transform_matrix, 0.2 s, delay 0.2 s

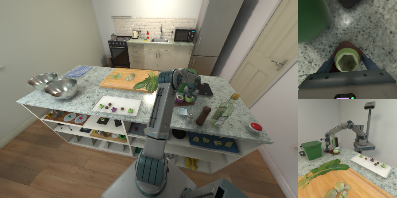R 208 -644 35, 0 -17 -99, -100 -7 1, 90. Base. Head -45 42. Camera -17 91 639, 53 -52 -67, -70 -71 0
matrix: 0.069 -0.998 0.000 0.208 -0.983 -0.068 -0.169 -0.644 0.169 0.012 -0.986 0.035; gripper: 0.090
base: 0.000 0.000 0.000
head: -0.778 0.730

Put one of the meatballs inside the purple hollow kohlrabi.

matrix: 0.069 -0.998 0.001 0.210 -0.983 -0.068 -0.168 -0.640 0.168 0.011 -0.986 0.055
